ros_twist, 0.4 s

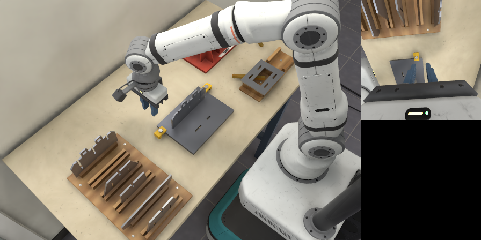R 487 234 142, 0 0 -100, 100 -2 0, 26. Camera 71 586 928, 35 -41 -85, -76 -64 0

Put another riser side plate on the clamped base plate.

twist: {linear: {x: 0.070, y: 0.212, z: 0.007}, angular: {x: 0.00, y: 0.00, z: 0.00}}
gripper: {position: 0.026}
